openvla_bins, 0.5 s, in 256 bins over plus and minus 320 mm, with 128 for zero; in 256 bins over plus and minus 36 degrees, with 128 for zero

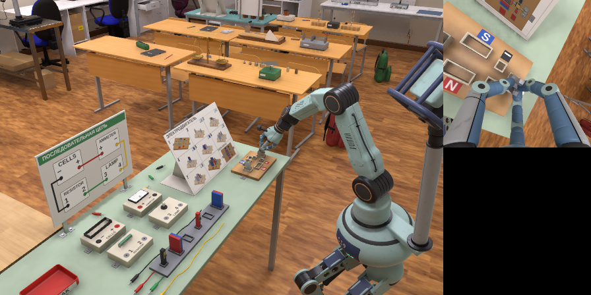R 205 3 1952, -47 60 65, 44 -48 76, 3, tips 0 -13 144, 4 6 141, -7 5 143. Base. Camera 1054, 1 -86 -51

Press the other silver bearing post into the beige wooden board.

128 132 130 128 128 128 26 128 128 128 128 128 128 127 128 129 128 128 128
